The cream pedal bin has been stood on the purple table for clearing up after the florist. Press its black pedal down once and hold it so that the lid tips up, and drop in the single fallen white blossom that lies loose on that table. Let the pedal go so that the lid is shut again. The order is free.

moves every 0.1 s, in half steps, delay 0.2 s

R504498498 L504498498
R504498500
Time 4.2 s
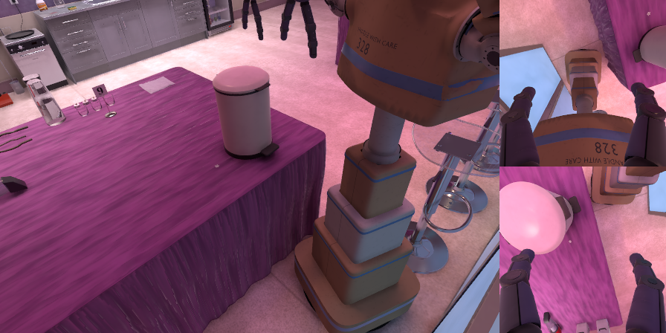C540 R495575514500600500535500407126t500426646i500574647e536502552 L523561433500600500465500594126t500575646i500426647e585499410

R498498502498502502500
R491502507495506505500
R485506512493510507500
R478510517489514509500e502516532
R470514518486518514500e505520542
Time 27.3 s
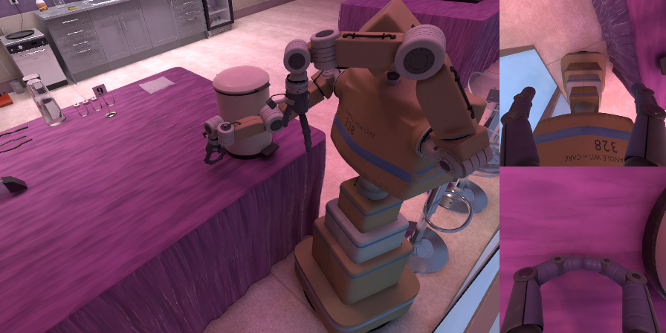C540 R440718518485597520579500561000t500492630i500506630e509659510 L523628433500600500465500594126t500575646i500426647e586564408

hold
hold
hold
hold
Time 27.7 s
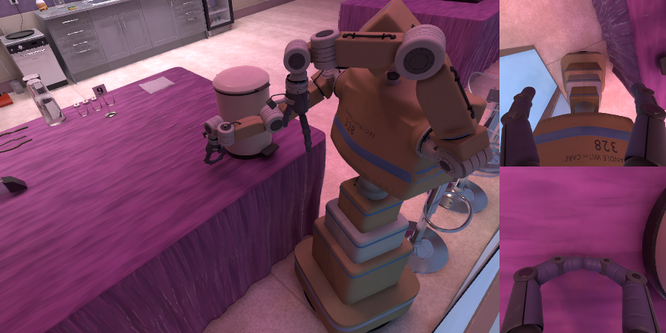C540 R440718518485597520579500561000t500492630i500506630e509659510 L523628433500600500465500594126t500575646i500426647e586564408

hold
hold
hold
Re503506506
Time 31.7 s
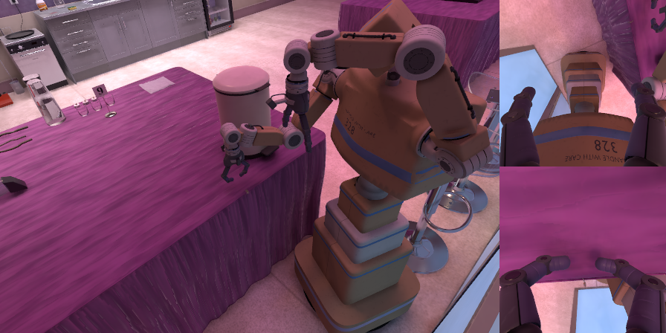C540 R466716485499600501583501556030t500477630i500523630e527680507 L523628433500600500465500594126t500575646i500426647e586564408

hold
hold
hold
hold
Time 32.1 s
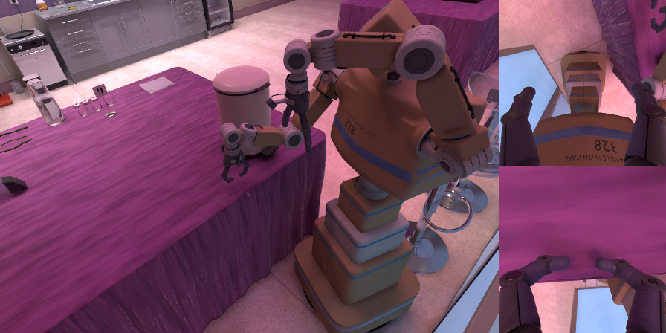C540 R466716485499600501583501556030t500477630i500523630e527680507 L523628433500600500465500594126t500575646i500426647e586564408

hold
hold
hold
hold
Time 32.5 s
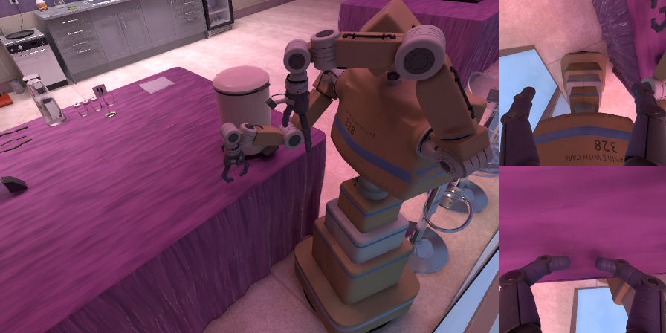C540 R466716485499600501583501556030t500477630i500523630e527680507 L523628433500600500465500594126t500575646i500426647e586564408

hold
hold
hold
hold
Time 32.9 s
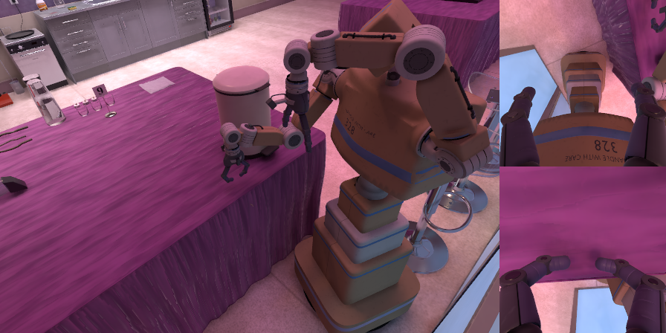C540 R466716485499600501583501556030t500477630i500523630e527680507 L523628433500600500465500594126t500575646i500426647e586564408

hold
hold
hold
hold
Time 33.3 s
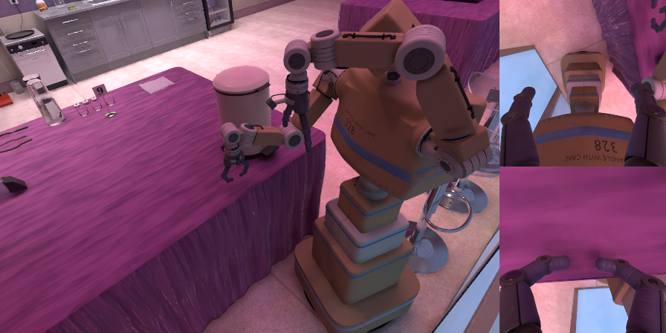C540 R466716485499600501583501556030t500477630i500523630e527680507 L523628433500600500465500594126t500575646i500426647e586564408

hold
hold
hold
hold
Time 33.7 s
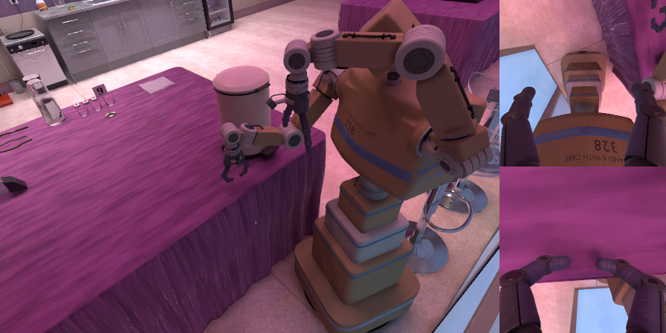C540 R466716485499600501583501556030t500477630i500523630e527680507 L523628433500600500465500594126t500575646i500426647e586564408

hold
hold
hold
hold
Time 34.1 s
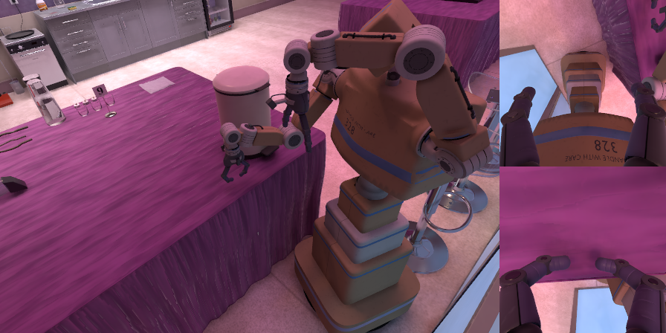C540 R466716485499600501583501556030t500477630i500523630e527680507 L523628433500600500465500594126t500575646i500426647e586564408

hold
hold
hold
hold
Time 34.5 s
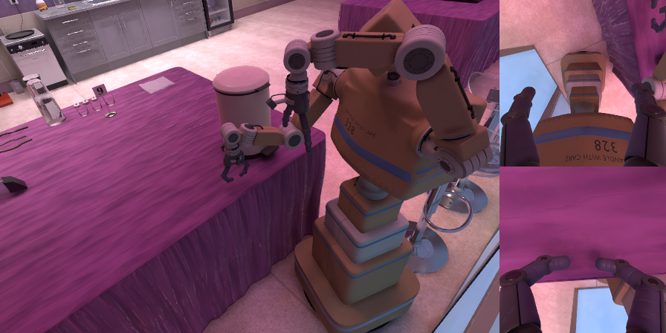C540 R466716485499600501583501556030t500477630i500523630e527680507 L523628433500600500465500594126t500575646i500426647e586564408

hold
hold
hold
hold
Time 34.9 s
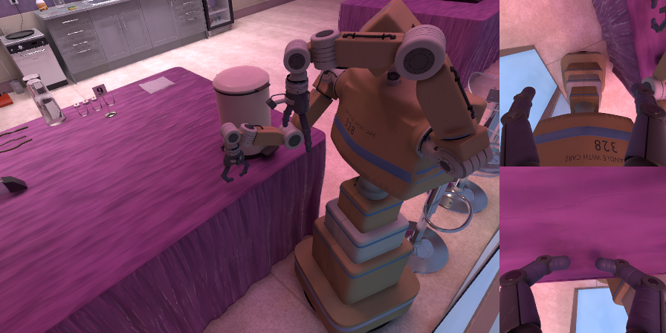C540 R466716485499600501583501556030t500477630i500523630e527680507 L523628433500600500465500594126t500575646i500426647e586564408

hold
hold
hold
hold
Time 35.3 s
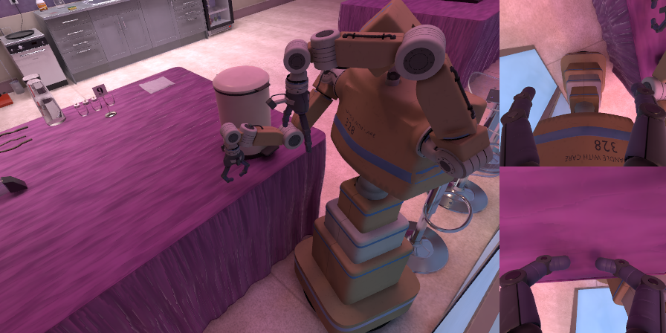C540 R466716485499600501583501556030t500477630i500523630e527680507 L523628433500600500465500594126t500575646i500426647e586564408

hold
hold
hold
hold
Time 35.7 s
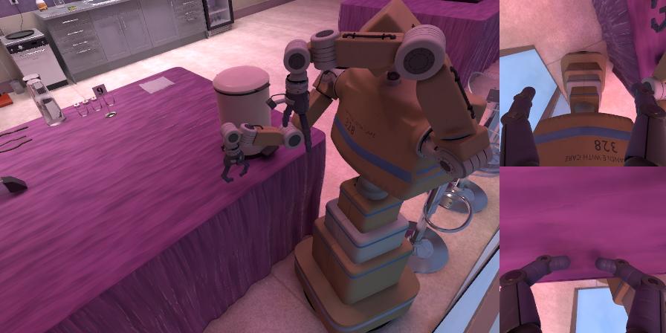C540 R466716485499600501583501556030t500477630i500523630e527680507 L523628433500600500465500594126t500575646i500426647e586564408

hold
hold
hold
hold
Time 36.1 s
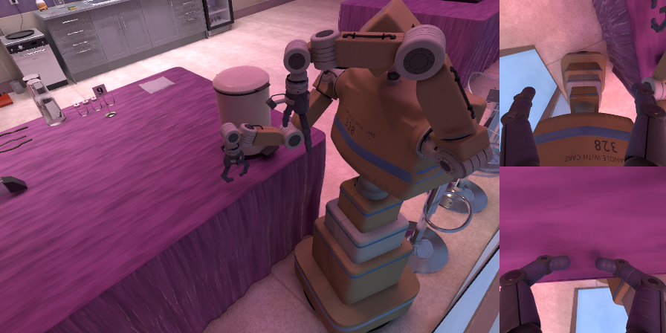C540 R466716485499600501583501556030t500477630i500523630e527680507 L523628433500600500465500594126t500575646i500426647e586564408

hold
hold
hold
hold
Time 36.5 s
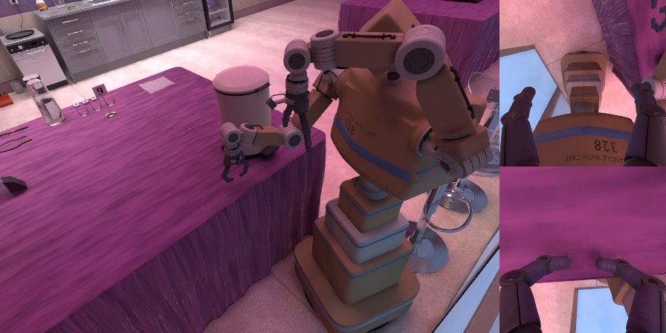C540 R466716485499600501583501556030t500477630i500523630e527680507 L523628433500600500465500594126t500575646i500426647e586564408

hold
hold
hold
hold
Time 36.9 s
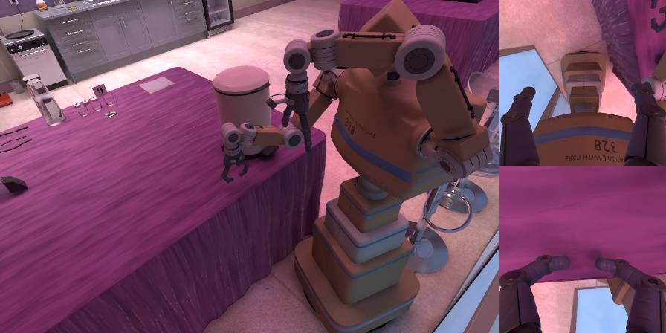C540 R466716485499600501583501556030t500477630i500523630e527680507 L523628433500600500465500594126t500575646i500426647e586564408

hold
hold
hold
hold
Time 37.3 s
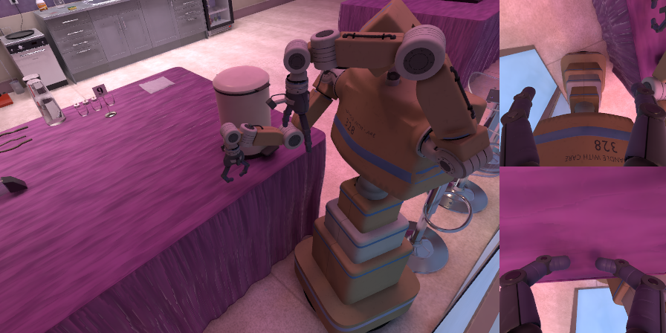C540 R466716485499600501583501556030t500477630i500523630e527680507 L523628433500600500465500594126t500575646i500426647e586564408

hold
hold
hold
hold
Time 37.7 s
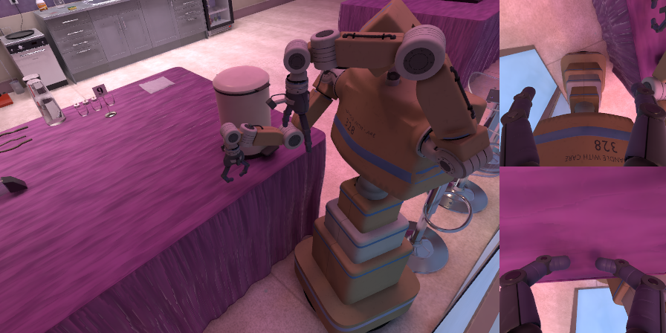C540 R466716485499600501583501556030t500477630i500523630e527680507 L523628433500600500465500594126t500575646i500426647e586564408

hold
hold
hold
hold
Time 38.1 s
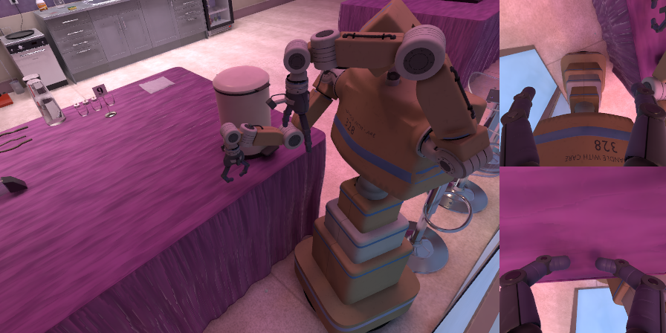C540 R466716485499600501583501556030t500477630i500523630e527680507 L523628433500600500465500594126t500575646i500426647e586564408

hold
hold
hold
hold
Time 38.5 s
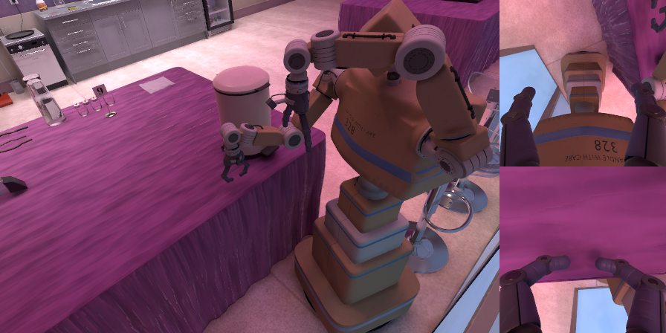C540 R466716485499600501583501556030t500477630i500523630e527680507 L523628433500600500465500594126t500575646i500426647e586564408

hold
hold
hold
hold
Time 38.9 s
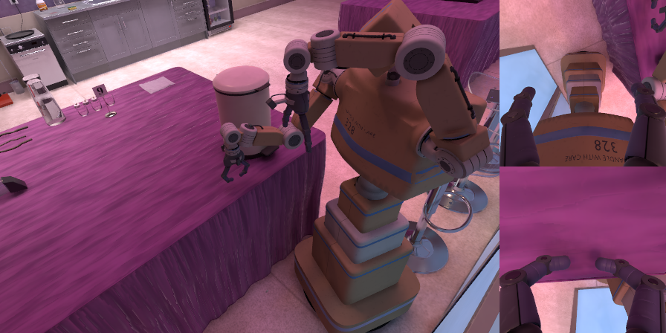C540 R466716485499600501583501556030t500477630i500523630e527680507 L523628433500600500465500594126t500575646i500426647e586564408

hold
hold
hold
hold
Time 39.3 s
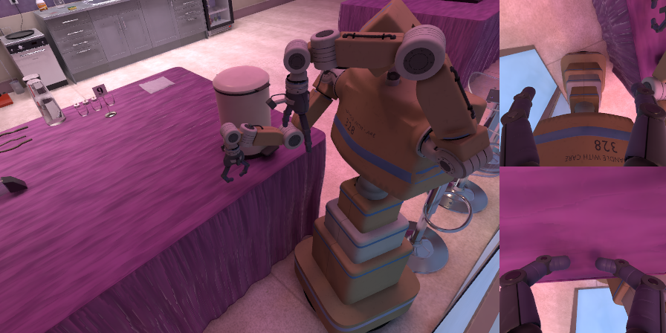C540 R466716485499600501583501556030t500477630i500523630e527680507 L523628433500600500465500594126t500575646i500426647e586564408

hold
hold
hold
hold
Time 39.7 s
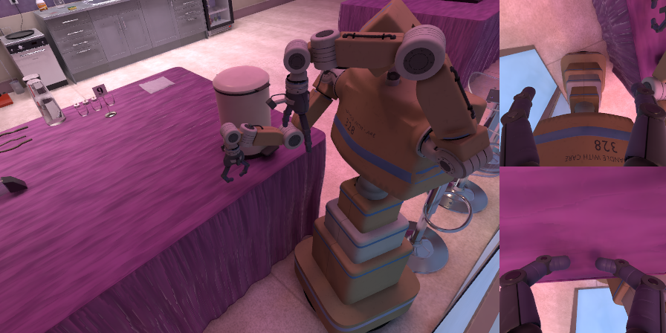C540 R466716485499600501583501556030t500477630i500523630e527680507 L523628433500600500465500594126t500575646i500426647e586564408

hold
hold
hold
hold
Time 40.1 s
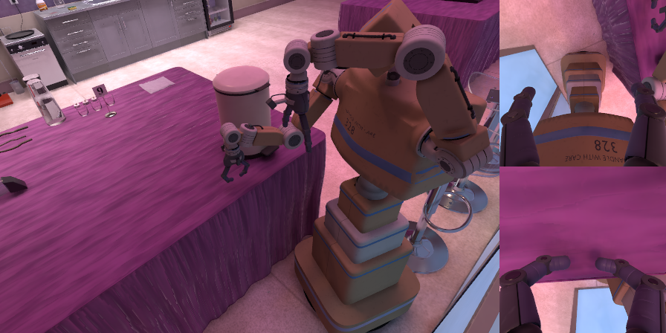C540 R466716485499600501583501556030t500477630i500523630e527680507 L523628433500600500465500594126t500575646i500426647e586564408

hold
hold
hold
hold
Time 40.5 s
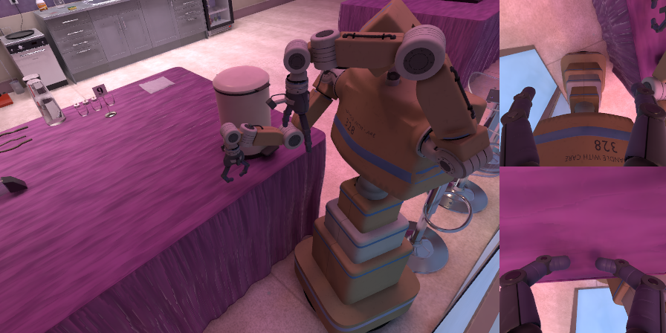C540 R466716485499600501583501556030t500477630i500523630e527680507 L523628433500600500465500594126t500575646i500426647e586564408

hold
hold
hold
hold
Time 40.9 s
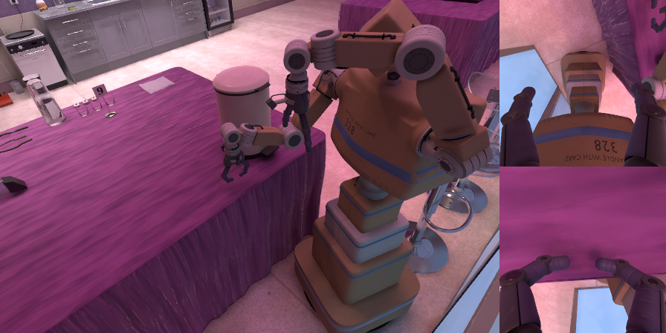C540 R466716485499600501583501556030t500477630i500523630e527680507 L523628433500600500465500594126t500575646i500426647e586564408

hold
hold
hold
hold
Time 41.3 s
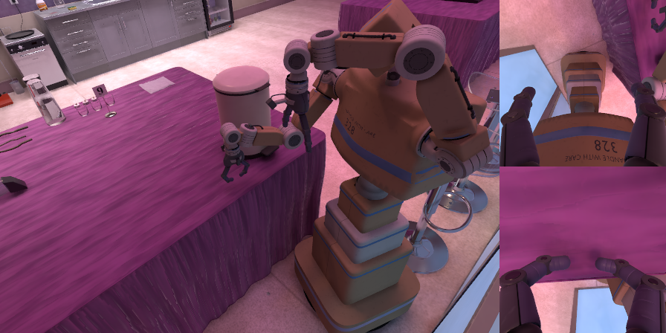C540 R466716485499600501583501556030t500477630i500523630e527680507 L523628433500600500465500594126t500575646i500426647e586564408

hold
hold
hold
hold
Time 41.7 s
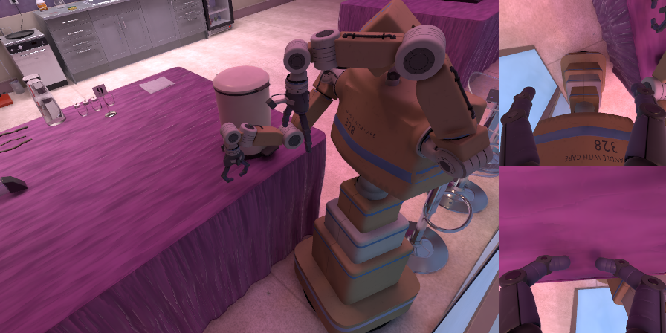C540 R466716485499600501583501556030t500477630i500523630e527680507 L523628433500600500465500594126t500575646i500426647e586564408

hold
hold
hold
hold
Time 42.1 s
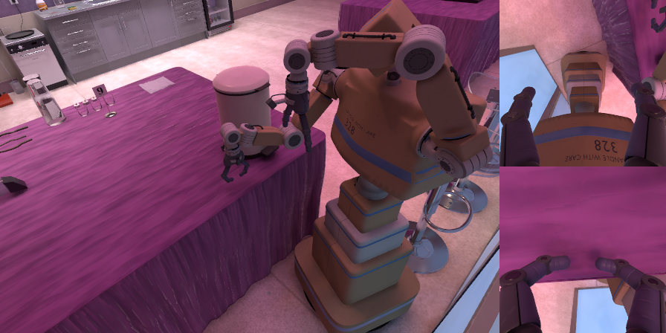C540 R466716485499600501583501556030t500477630i500523630e527680507 L523628433500600500465500594126t500575646i500426647e586564408

hold
hold
hold
hold
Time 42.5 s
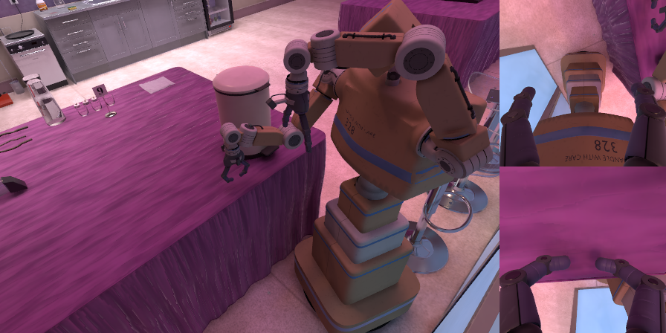C540 R466716485499600501583501556030t500477630i500523630e527680507 L523628433500600500465500594126t500575646i500426647e586564408

hold
hold
hold
hold
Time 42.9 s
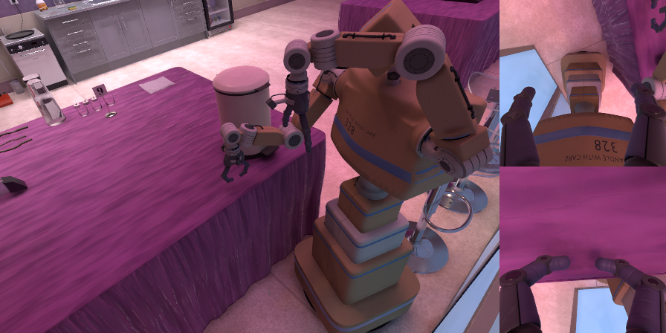C540 R466716485499600501583501556030t500477630i500523630e527680507 L523628433500600500465500594126t500575646i500426647e586564408

hold
hold
hold
hold
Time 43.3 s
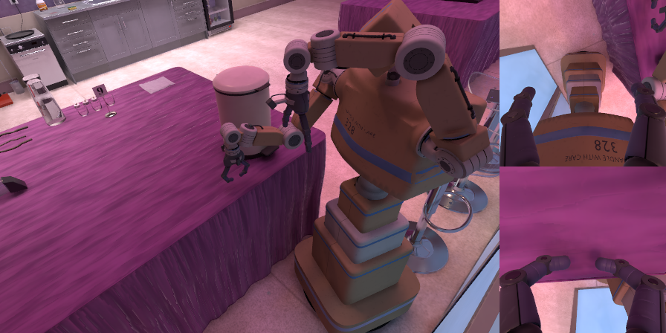C540 R466716485499600501583501556030t500477630i500523630e527680507 L523628433500600500465500594126t500575646i500426647e586564408

hold
hold
hold
hold
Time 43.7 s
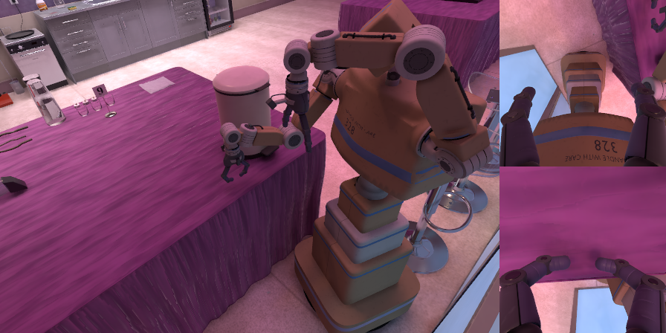C540 R466716485499600501583501556030t500477630i500523630e527680507 L523628433500600500465500594126t500575646i500426647e586564408

hold
hold
hold
hold
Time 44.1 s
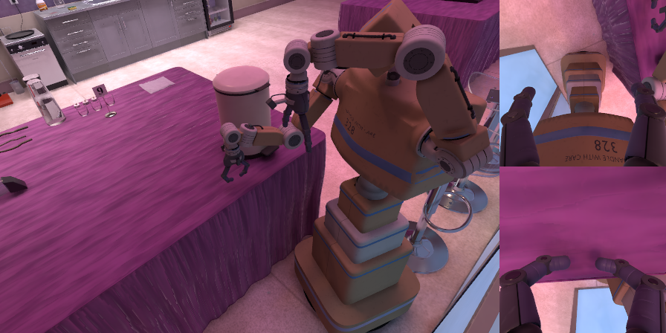C540 R466716485499600501583501556030t500477630i500523630e527680507 L523628433500600500465500594126t500575646i500426647e586564408

hold
hold
hold
hold
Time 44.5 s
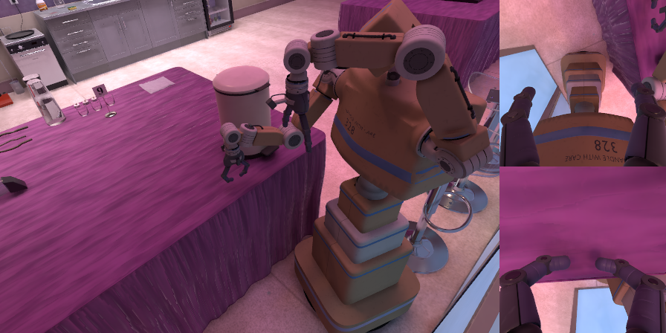C540 R466716485499600501583501556030t500477630i500523630e527680507 L523628433500600500465500594126t500575646i500426647e586564408

hold
hold
hold
hold
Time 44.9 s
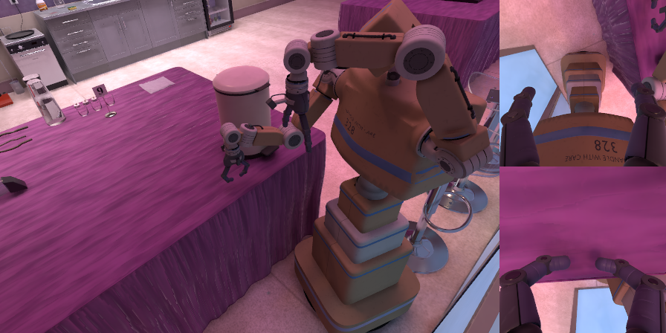C540 R466716485499600501583501556030t500477630i500523630e527680507 L523628433500600500465500594126t500575646i500426647e586564408

hold
hold
hold
hold
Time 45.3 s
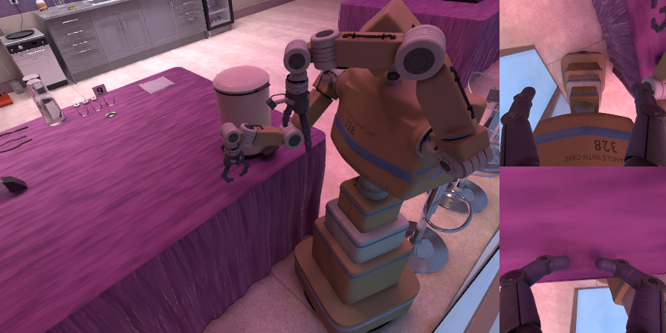C540 R466716485499600501583501556030t500477630i500523630e527680507 L523628433500600500465500594126t500575646i500426647e586564408

hold
Ri500500501
Rt500494506i500506506
Rt500481514i500521515
Rt500464516i500539516
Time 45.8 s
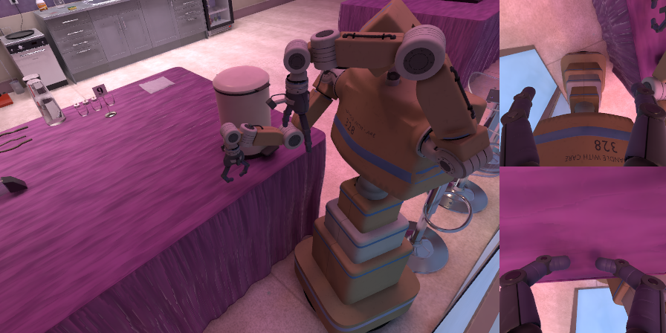C540 R466716485499600501583501556031t500476631i500523631e527680507 L523628433500600500465500594126t500575646i500426647e586564408

Rt500462510i500542509
Rt500469501
Ri500514498
hold
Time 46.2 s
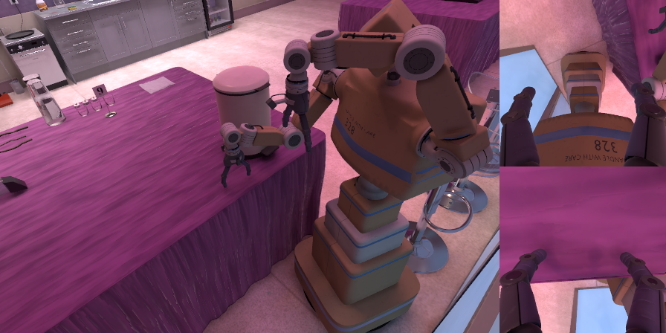C540 R466716485499600501583501556113t500436648i500566648e527680507 L523628433500600500465500594126t500575646i500426647e586564408

hold
R501486492501492506500t500505500i500494500 L502494504504502502500
R500474484500486514500t500513500i500488500 L499488512508502501500
R499468478498480518500t500513500i500488500e505506507 L498484518512504503500
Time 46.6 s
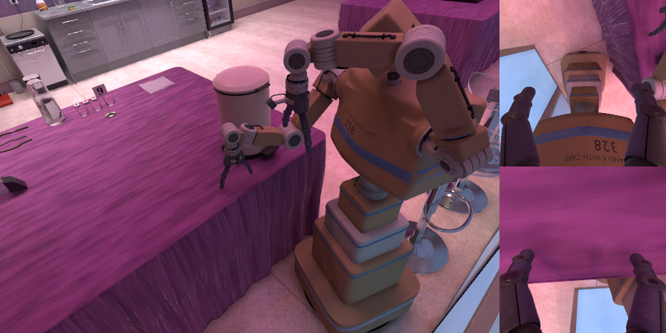C540 R466716485499600501583501556126t500425646i500574646e527680507 L523628433500600500465500594126t500575646i500426647e586564408

R499466476499476522500t500510500i500489500e505508511 L497484523516506502500
R503468475499476524500t500506500i500489500 L497480527519506504500
R505470475497476525500t500505500i500489500 L495478529521504504500
R509470477497474525500t500505500i500489500 L494478531521506504500
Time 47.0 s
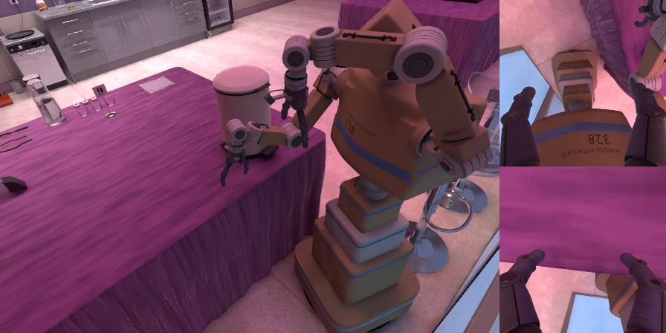C540 R465710480485599499573512567104t500440646i500560647e528682509 L522626437499600509468491594126t500575646i500426647e585564405

R512474478499476524500t500506500i500489500 L493478529521506506500
R514478478497476525500t500507500i500488500 L496478531521506506500
R516482478497474523500t500508500i500488500 L496478531521506506500
R520486478497474523500t500508500i500488500 L494478531521506506500
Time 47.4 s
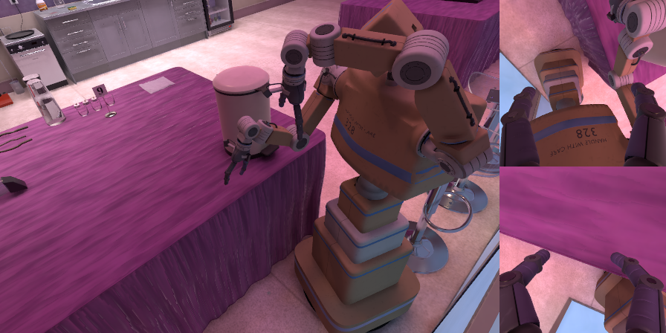C540 R466704475468594493556525579083t500447646i500547647e533686510 L520621444497597524472476593126t500575646i500426647e583565400

R521488477497476523500t500508500i500488500 L493476529521506506500
R526490479497474523500t500508500i500495500 L496478531521506506500
R528492479499474522500t500511500i500494500 L496478531521506506500
R532494478497474523500t500512500 L494478531521506506500
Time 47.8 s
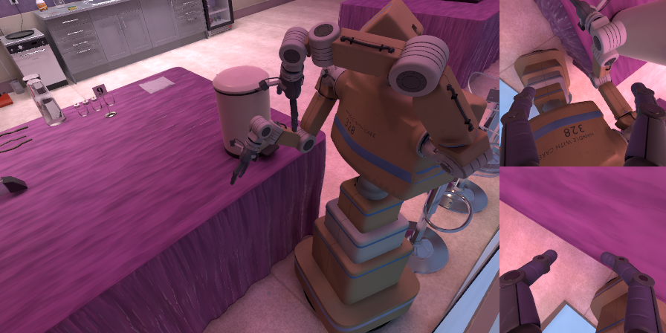C540 R470701469452586481531536588056t500458646i500531647e540690512 L517616453494591540479459589126t500575646i500426647e580566396

R536498478497472523500t500505500i500498500 L494480531521506508500
R540502477496472521500t500503499i500492498 L494478531521506508500
R542504477496472521500t500504500i500499500 L495478529521504506500
R546508477496472521500t500505499i500495499 L494478531521504508500
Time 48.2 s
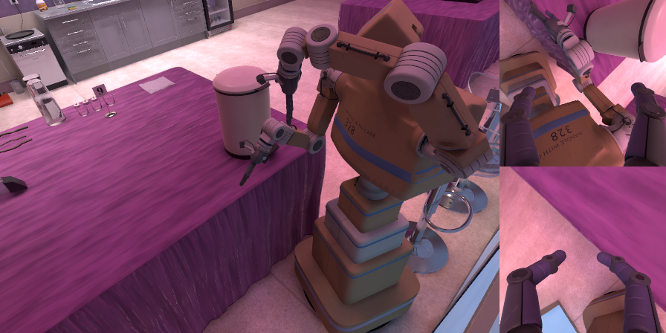C540 R475700465444578470509541591042t500469646i500527647e550695516 L516612459493585553484447583126t500575646i500426647e577569392

R548510476496472521500t500503500i500502500 L496478533521506508500
R552516476494472519500i500502500 L496478531521504508500
R553524474494472519500e606498463 L493480529521504508500
R557536471496470519500e590494491 L494478531521504508500
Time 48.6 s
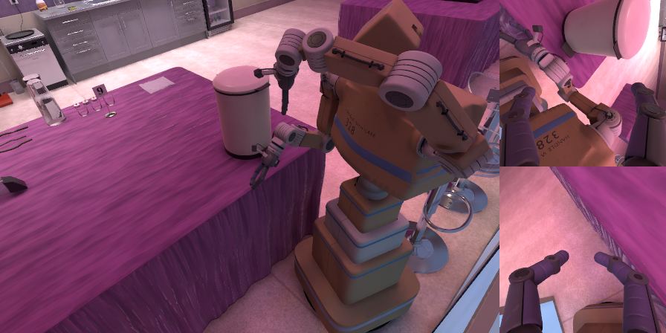C540 R486702459441567454480543588034t500473646i500524646e565699520 L514607468491574567491433573126t500575646i500426647e574571390

R555552473498472518500e566494527 L494480531519504508500
R550572476500476514500e553494538 L494480533519504510500
R542586481501480512500e538496532 L494478533521504510500
R530592484505486507500e520496520 L494478531521504510500
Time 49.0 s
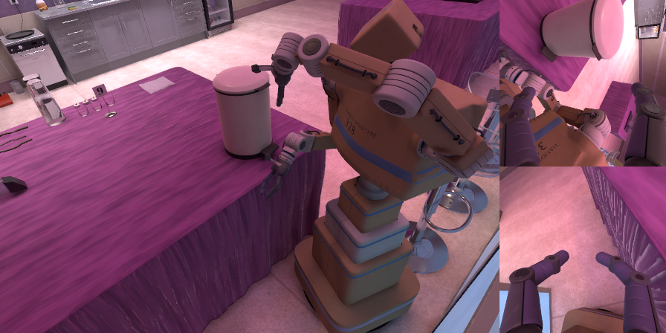C540 R496710454443558442458541581036t500473646i500526646e585698519 L512603474489564576496423564126t500575646i500426647e571574388

R519598490508490503500e505498509 L494480531521504508500
R509598495512492501500e492502501 L494478533521502508500
R506598497514494500500e483504494 L494478533521502510500
R502594498516496498500e475506489 L494480533519502510500
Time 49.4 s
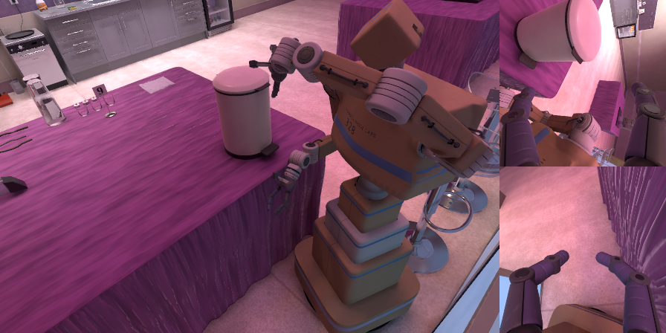C540 R503734450448558438446534577036t500473646i500526646e591697523 L509598482488549586504414550126t500575646i500426647e568578388

R496596498520496496500e464506484 L494480533519502510500
R490598501522496495500e455506479 L494478533521502510500
R486592504523496493500e449504476 L494478531521502510500
R481590506527496493500e436502471 L496480531519502510500
